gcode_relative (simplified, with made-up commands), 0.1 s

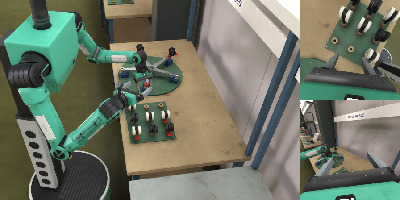R 519 -86 434, 44 90 -7, 89 -42 19, 110. L 496 261 133, 23 -29 -93, -80 -60 -1, 72. Base. Camera 713 -1177 1329, -10 75 -66, 99 16 3

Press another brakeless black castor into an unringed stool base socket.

T2 G91 G1 X-5.4 Y-23.2 Z-2.2 A0.1 B0.2 C-2.8 S72.5
